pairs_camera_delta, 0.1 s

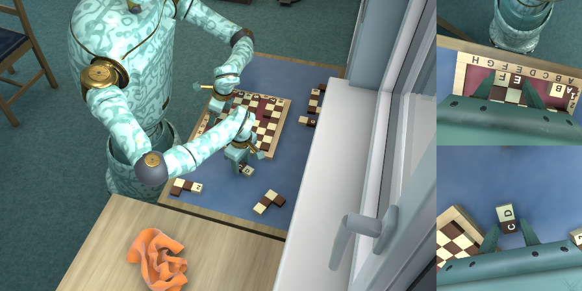R 74 63 1335, 5 63 78, -62 63 -47, 45. L -15 -104 1462, -20 55 81, 33 -74 58, 58. Base. Camera 1100, -5 -63 -78

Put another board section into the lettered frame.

R: position x=+0 y=+0 z=+0 | L: position x=+0 y=+0 z=+1 grip=-10 | base forward=+0 left=+0 turn_left=+0.0
